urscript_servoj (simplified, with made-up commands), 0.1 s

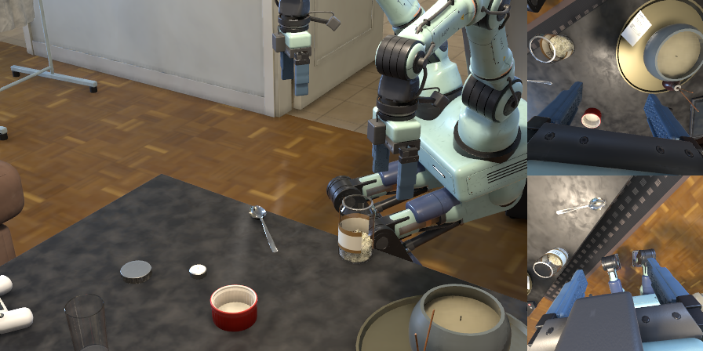R joints -44 26 -2 74 -24 83 44, 361 42 313, 0 0 -100, 0 -100 0, 94. L joints 22 8 -11 71 -7 78 -35, 320 491 290, 0 0 -100, 0 100 0, 94. Torso joints 16. Camera 832 1562 931, -22 -85 -47, -96 26 -2
right: servoj([-0.7645, 0.4607, -0.0266, 1.2951, -0.4140, 1.4457, 0.7606])
right: rq_move(0)
left: servoj([0.3902, 0.1444, -0.1842, 1.2341, -0.1267, 1.3680, -0.6093])
left: rq_move(0)
set_torso([0.016])

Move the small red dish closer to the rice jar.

right: servoj([-0.7574, 0.4441, -0.0280, 1.3181, -0.4143, 1.4369, 0.7553])
left: servoj([0.3855, 0.1456, -0.1805, 1.2503, -0.1211, 1.3348, -0.6096])
left: rq_move(14)
